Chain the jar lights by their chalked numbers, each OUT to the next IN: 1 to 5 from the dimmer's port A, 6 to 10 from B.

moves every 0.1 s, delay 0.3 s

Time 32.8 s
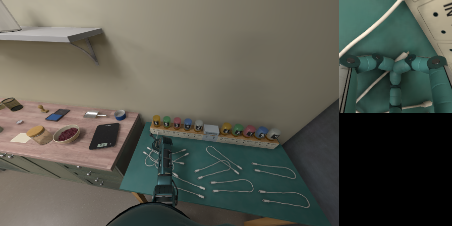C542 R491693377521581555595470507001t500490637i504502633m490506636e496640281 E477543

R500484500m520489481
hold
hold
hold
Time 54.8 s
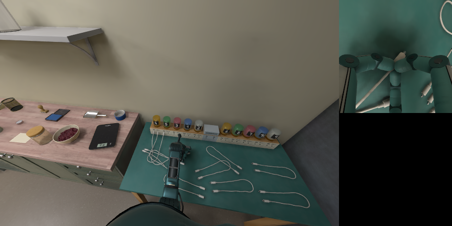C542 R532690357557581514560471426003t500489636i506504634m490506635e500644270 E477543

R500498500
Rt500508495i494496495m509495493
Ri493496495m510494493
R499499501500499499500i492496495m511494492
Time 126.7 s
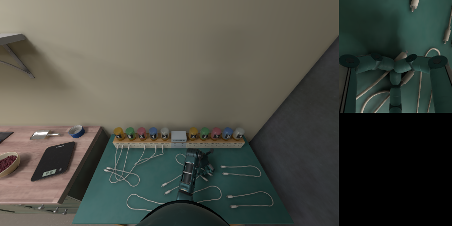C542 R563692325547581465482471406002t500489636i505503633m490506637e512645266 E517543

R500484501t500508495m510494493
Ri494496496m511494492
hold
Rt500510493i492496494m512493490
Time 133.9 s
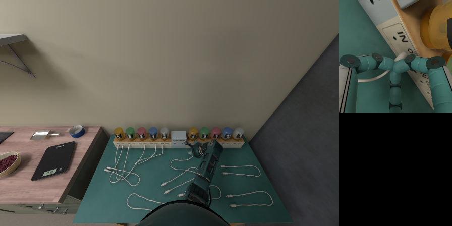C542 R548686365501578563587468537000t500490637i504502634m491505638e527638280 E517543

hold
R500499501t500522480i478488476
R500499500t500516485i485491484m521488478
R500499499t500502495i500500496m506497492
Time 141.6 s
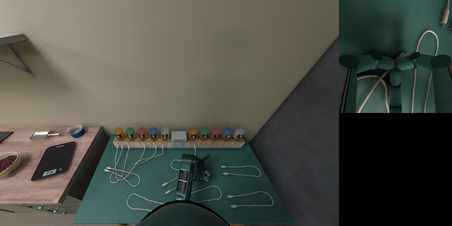C542 R557695317547581465480471406006t500489638i509505636m489506637e509647257 E517543

R501484500t500504498m506497496
R500480500t500504498i497498499
R500476500t500505497i496498498
R499480500t500506497i495497498m507496495
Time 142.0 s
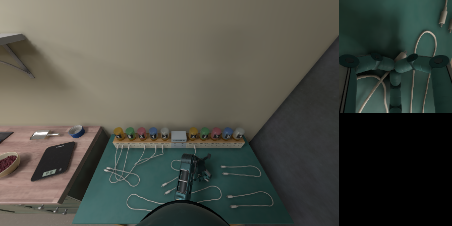C542 R556692316547581465480471407003t500489636i507504633m490506636e508647257 E517543

R500490500t500506496i495497497m508495494
hold
Rt500508495i494496496m510494493
R500500500
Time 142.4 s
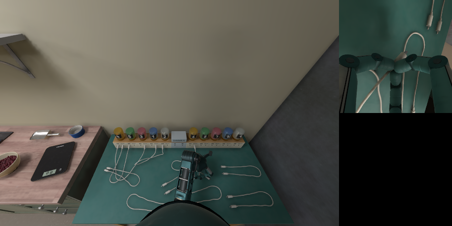C542 R557684316547581465480471406002t500490636i505503634m490506636e509647258 E517543

R501499501500499500500t500509494i493496495m511494492
R502498503500496500500t500510493i492495493m512493490
R504498506500492500500
R506497508499489501500t500511492i490494492m513492489
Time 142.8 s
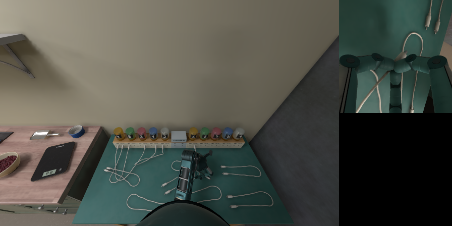C542 R557684316547581465480471406002t500490637i505503634m490506637e509647258 E517543

R508496510499485501500
R510495512500483501500t500512491i489494491m515492487
R510495513500481501500m515491487
R510495513500481501500t500513490i488493490m516491486
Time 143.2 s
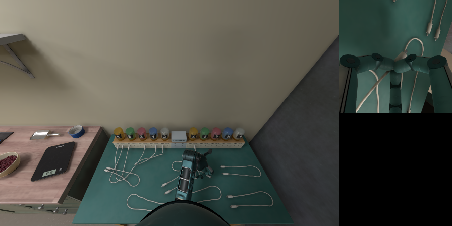C542 R559683319551581470492470405001t500490637i505503634m490506637e510647259 E517543

R510496513500481500500
R510496513500481500500t500514490i487493489m517490485
R510496513499481500500t500515489i486492488m518490484
R510496512500481500500i486492487m518489483
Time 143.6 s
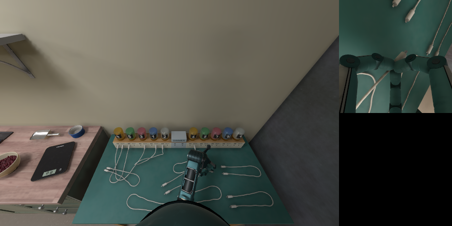C542 R563681325556581484518470406001t500490637i504503634m490506637e511647259 E517543

R509497512500481500500t500516487i485491486m519489482
R509497511500481500500m520489481
R509497512500481500500t500517487i484491485
R509497512500481500500t500517486m520488480
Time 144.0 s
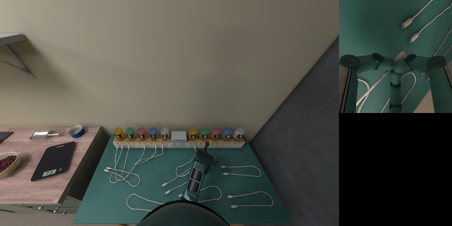C542 R567679331558581500543469415001t500490637i504503634m490506637e513647260 E517543

R509498512501481500500
R509498511501481499500
R509498510501481499500
R509498510501481500500
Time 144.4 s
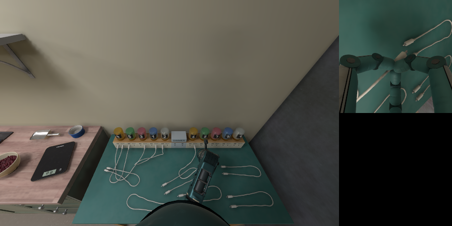C542 R571678336556581516564469430001t500490637i504502634m490505637e517646262 E517543

R509499510501481500500
R509499510502481499500
R508499510502481499500
R508500510502481499500
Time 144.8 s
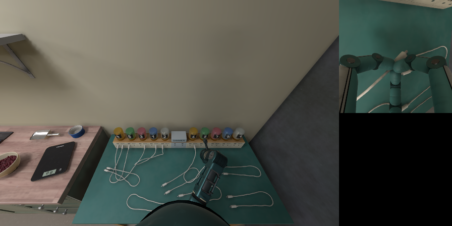C542 R575677341550580532581470450001t500490637i504502634m490505637e521645265 E517543

R507500510502481500500
R507501509502481500500
R507501509502481499500
R507503509502481499500
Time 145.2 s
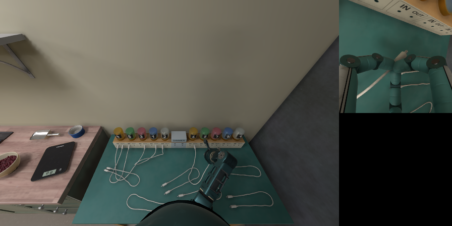C542 R578677346540579547591470473001t500490637i504502634m491505637e527642268 E517543

R506504509502482499500
R505506510502482499500
R504508511503481499500
R504510512503481499500
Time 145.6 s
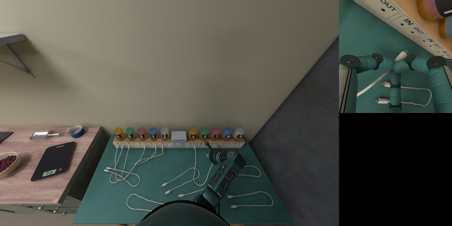C542 R580678350526577559595469497001t500490637i504502634m491505637e535638272 E517543

R502511511503483499500
R501512510503485499500t500518485i483490483m522488478
R500511508502489499500t500517486i484491485m520488480
R499509506501492498500t500518485i483490483m522488478
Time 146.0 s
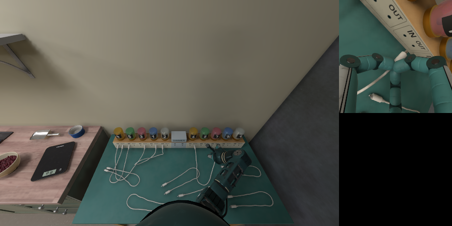C542 R581682355509573567591467524001t500490637i504502634m491505637e542633277 E517543

R499506503501495499500t500517486i484491485m520488480
R499503502
hold
R500500500
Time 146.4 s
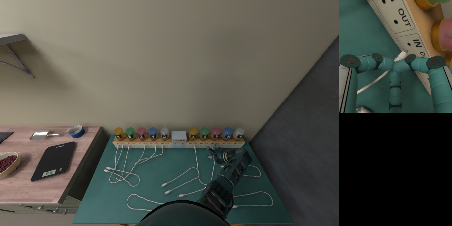C542 R581686358501572570587465534001t500490637i504502634m491505637e546629281 E517543

hold
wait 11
R500499504497500500500
R500499508494501499500
R499498510
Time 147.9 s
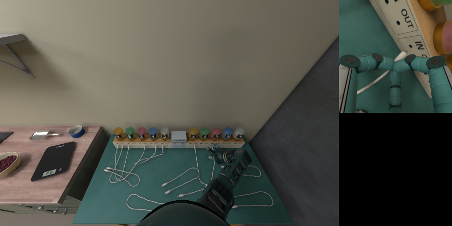C542 R581686358501571570587465535001t500490637i504502634m491505637e547628281 E517543

R499500508498500500500
R500500506
R500499507
R500499510t500518485i483490483m522488478
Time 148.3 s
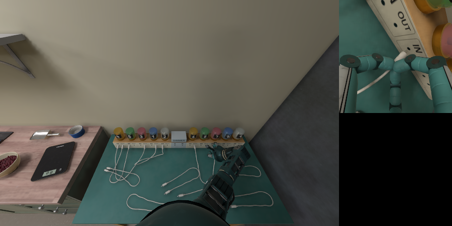C542 R581686361502575566587466536001t500490637i504502634m491505637e548625285 E517543

R500498513t500520483i481489480m524486475
R500498513t500522481i479488477m526485472
R500499513t500523480i478487476m526485470
R500499511
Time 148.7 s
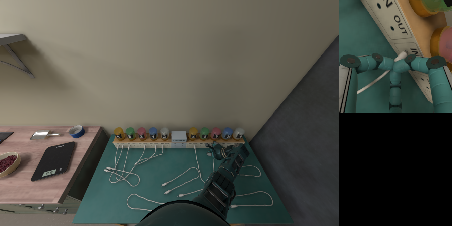C542 R581686364501576565587467536001t500490637i504502634m491505637e549622288 E517543

hold
R500498507
R500498503
R500499502
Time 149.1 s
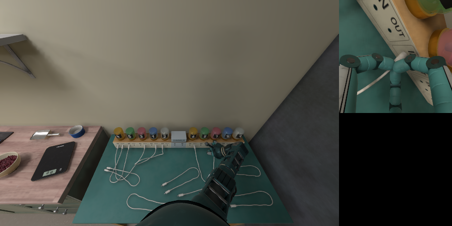C542 R581686365501576565587468536001t500490637i504502633m490506637e550621290 E517543

hold
hold
R499499501t500520482i481489479m524486474
R499499500t500509490i492495491m513492486
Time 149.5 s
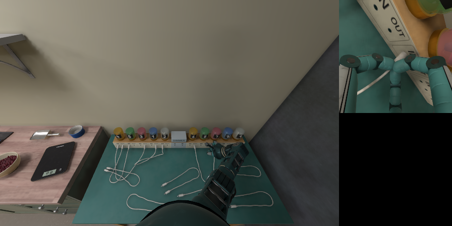C542 R581686364501576565587467536000t500490637i504502634m491505637e549622287 E517543

R499499498t500496498i507504500m499501496
R499499497t500491500i513507503m493504499
R500498495t500491501m492505501
R500496494m493504502
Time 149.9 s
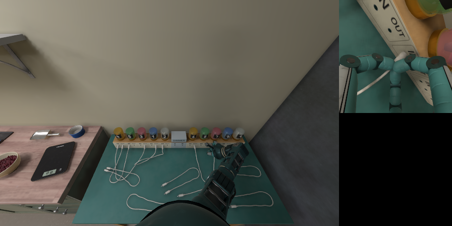C542 R581686364501575566587467536001t500490636i504502633m490505637e549623287 E517543

R500493493t500498500m497502501
R500489491
R500485487
R500483484m501500500
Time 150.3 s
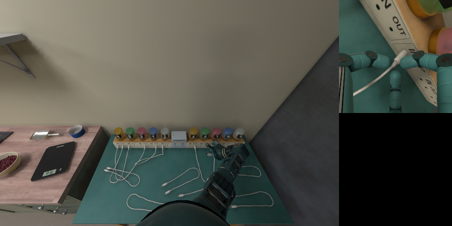C542 R581685362501575566587467536022t500481637i516509636m483510636e548625285 E517543

R501489487500496499500
R503495492501491498500
R506499494501486497500
R508501492500483497500
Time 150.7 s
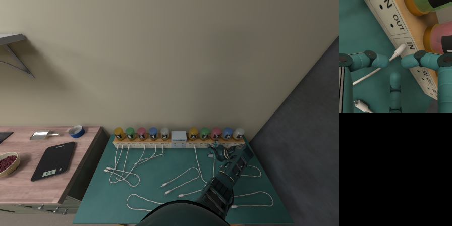C542 R581679356501575566587466536022t500480636i517510636m483510636e546629281 E517543

R509501488500481496500
R509502486501481496500
R508504483501481496500
R508504482500482496500
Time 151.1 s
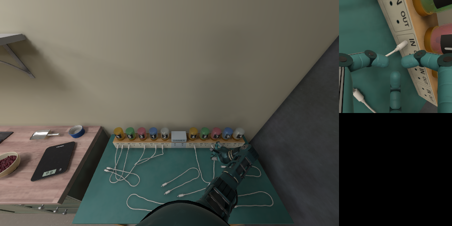C542 R583679353491575566576463553022t500480636i517510636m483510636e552624282 E517543

R507504480499482497500
R507504478499482497500
R505503476499481497500
R505502475499481497500
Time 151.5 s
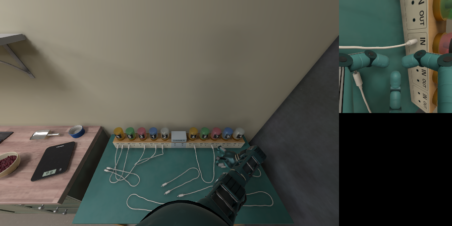C542 R586680346477575562557458571022t500480636i517510636m483510636e558618283 E517543

R505502474498481497500
R504502475498481497500
R504502474498481498500
R504501474498481498500
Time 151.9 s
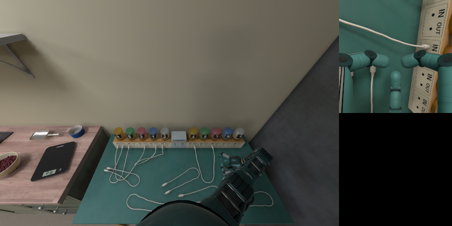C542 R588681335464577554534457584022t500480636i517510636m483510636e562615283 E517543

R505501474498481498500
R504501474497482499500
R504501475497482499500
R505501475497481499500
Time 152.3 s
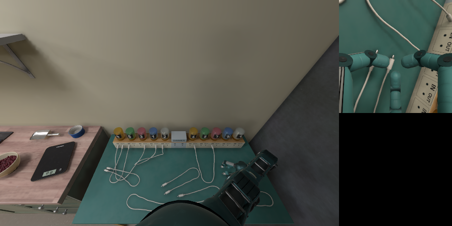C542 R589682324454579540508459591022t500480636i517510636m483510636e564613282 E517543

R505501476497481499500
R505500477497481499500
R505501478497481499500
R505502479497481499500
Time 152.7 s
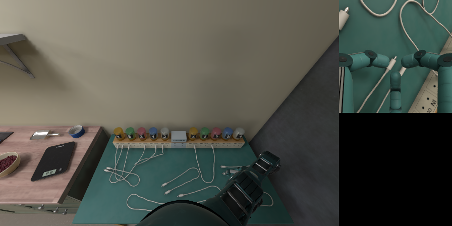C542 R591683312446581524483462591022t500480636i517510636m483510636e565611282 E517543

R504502481497482499500
R504502482497482500500
R503503484497481500500
R503503487496482500500
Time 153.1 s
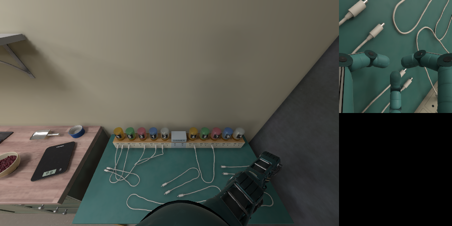C542 R593683303443582505459466585022t500480636i517510636m483510636e564613281 E517543

R501503491497484500500
R501502495498487500500
R500502497498490500500
R499501498498493500500
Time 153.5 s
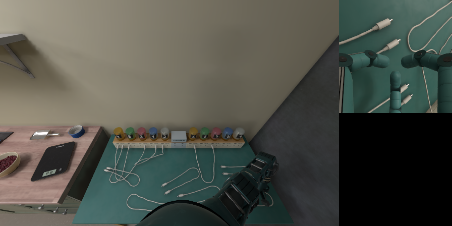C542 R594684296444582486438470573022t500480636i517510636m483510636e562614282 E517543

R499501499
hold
hold
hold
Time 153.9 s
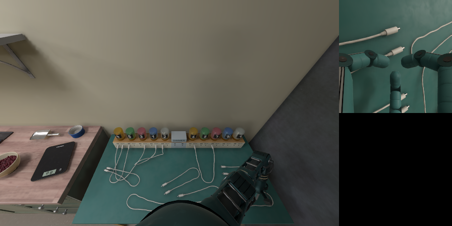C542 R594685294446581477429471564022t500480636i517510636m483510636e561616283 E517543

R494506498500501500500
R488512495500502500500
R486516494501502501500
R489515495501502500500
R494513497
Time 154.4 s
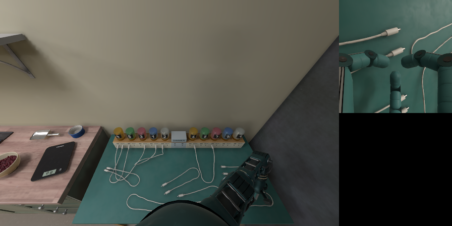C542 R593687294446581477430471565022t500480636i517510636m483510636e558619281 E517543

R497512499
R500510501
R500509500
R500506500
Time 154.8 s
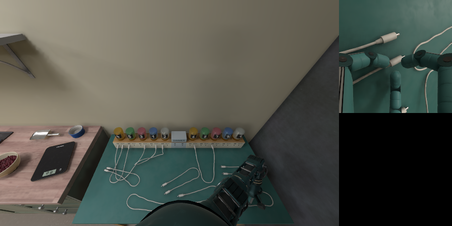C542 R589693292445581479431471566022t500480636i517510636m483510636e557621280 E517543

Rt500503500i498499500m502499500
Rt500505500i496498500m504498500
Ri496497500
Rt500504501i496497500m503498501
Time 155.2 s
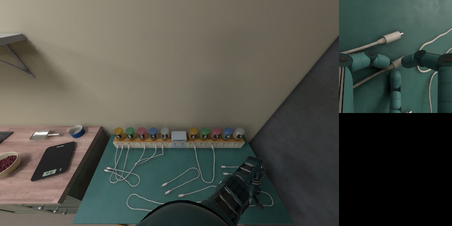C542 R590695293446582479431471566021t500481636i517510636m484509636e558620281 E517543

Rt500503501i496497500m503498501
Rt500504501i496497500m503498501
Rt500504500i495497500m504498501
Rt500503497i495497496m504498497
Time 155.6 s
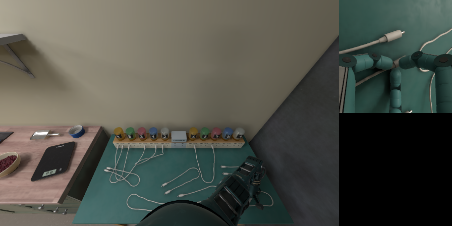C542 R590695293446582480431471566011t500487636i512507637m488507636e558620281 E517543

R498503497t500504497i495497497m505497497
R498498498i495497498
R498492498i496498499m505497497
R499486499t500504497m506497496
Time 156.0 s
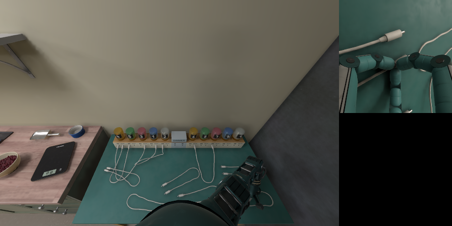C542 R590695293446582480431470566005t500489637i508504634m490506636e558620281 E517543

R499482499t500505497i497498498m507496496
R499478500i496498498m507496495
R499477500t500506496i495497497m508495494
R500485500t500507495i495497496m509495493
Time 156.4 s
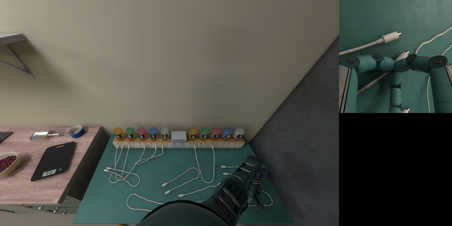C542 R589691292446581479431471566002t500490636i505503634m490506636e555623279 E517543

R500494500
Rt500508495i493496495m510494492
R500500500
R500500501500501501500t500509494i492496494m512493491
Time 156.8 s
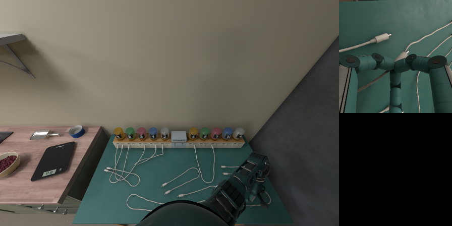C542 R589684292446581479431471566002t500490637i505503634m490506637e554624279 E517543

R499500505502502501500t500510493i492495493m512493490
R498500510504504500500i491495493m513492490
R495500516507508500500t500511492i490494492m514492489
R493499522509511500500m514492488
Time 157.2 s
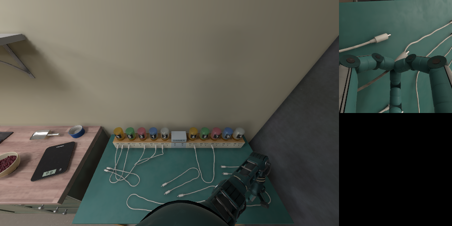C542 R589684293445581480432470567001t500490637i505503634m491505637e555623279 E517543

R492499527511513500500t500512491i489494491m515491487
R490499531513514501500t500513491i488493490m516491486
R489499533513515501500t500513490i488493489
R489499533513516501500t500514490i487493489m517490485
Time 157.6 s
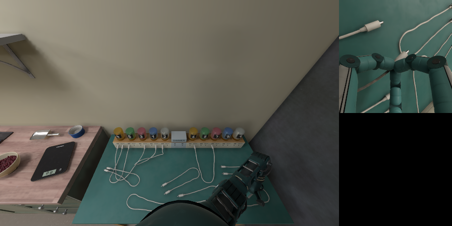C542 R586684302443582499442461572001t500490637i505503634m491505637e555624278 E517543

R489498533513516501500t500514489i486492488m518490484
R488497532513516502500t500515489i486492487m518490483
R486496532512516502500t500515488i485491486m519489482
R484496531512517502500t500516488
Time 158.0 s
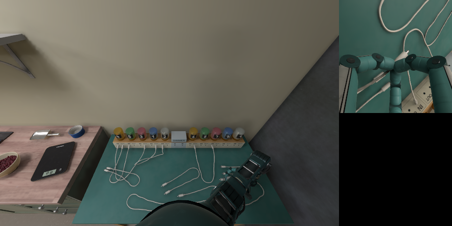C542 R582683315445580523457449574001t500490637i505503634m491505637e552627277 E517543

R482495530511517503500t500516487i484491485m520488481
R480493529510518503500i484491484m521488480
R478492528509518504500t500517487i483490484
R474492525508518505500t500518486i483490483m522488479
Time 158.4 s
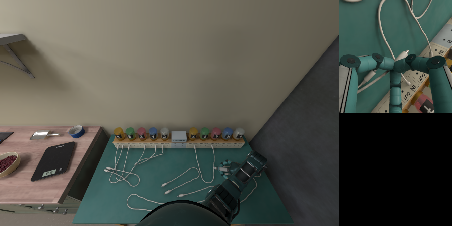C542 R577681329451573549475435572001t500490637i505503634m491505637e546632275 E517543

R470493523506519506500t500518485i482490482m522487477
R467494521504519506500t500519484i481489481m523487476
R464495518502518507500
R461497514500518509500i480489480m524486475
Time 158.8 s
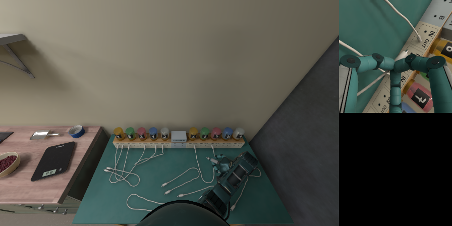C542 R565677342465562570501426567000t500490637i504503635m491505638e536638271 E517543

R459498511498518510500t500520483i480488479m524486474
R459499509496518510500t500521482i480488478m525486473
R460500508495517510500i479488477
R460501506494516511500t500522481m526485471
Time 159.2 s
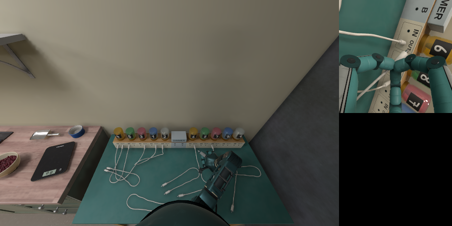C542 R552676348476559577524427564000t500490637i504503635m491505638e525643267 E517543

R461502505494516511500i478487476
R462503505493516511500t500522480i478487475m527485470
R464505505493515511500t500523480i477487474m527484469
R466508506493515511500t500523479m527484468
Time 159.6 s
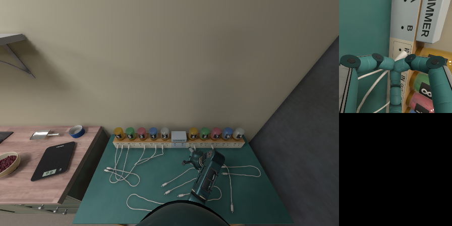C542 R535676352486562577549437560000t500490637i504503635m491505638e517646263 E517543

R469511508492516510500t500522481i478487476m526485471
R473514509492515510500t500519484i482489481m523487476
R480514509494513509500t500518486i483490483m521488479
R486513509495511507500t500519485i482489482m523487477
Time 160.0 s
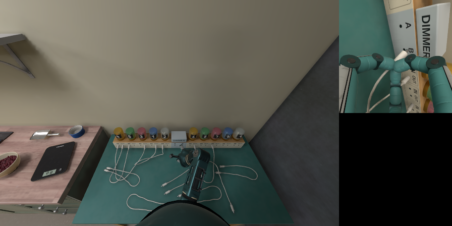C542 R521679354493568573570451552000t500490638i504502635m491505638e512646262 E517543

R491511507496509505500m522487477
R495508505497506503500t500518485i483490482m522488478
R498504503499503502500
hold
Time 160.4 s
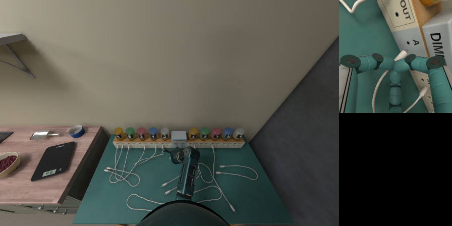C542 R513685358498575567584465542000t500490638i504502635m491505638e511646264 E517543

hold
hold
hold
hold
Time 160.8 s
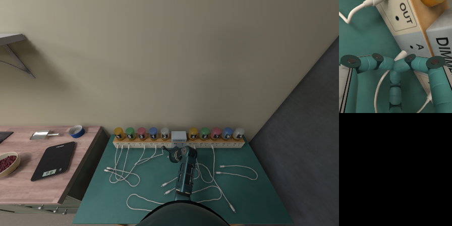C542 R512686359499575566586467539000t500490638i504503635m491505638e511646265 E517543

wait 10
R499500502502502500500
R499500505503504500500
R499500506503504500500
R500500506
R500500507
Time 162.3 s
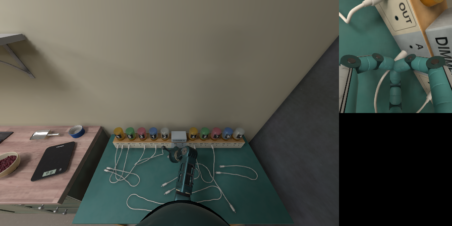C542 R512686359500574567587467537000t500490638i504503635m491505638e510646264 E517543

R500500508
R500499510t500519484i481489481m523487476
R500498513t500521482i479488478m525486473
R500498514t500523480i477487475m527485470
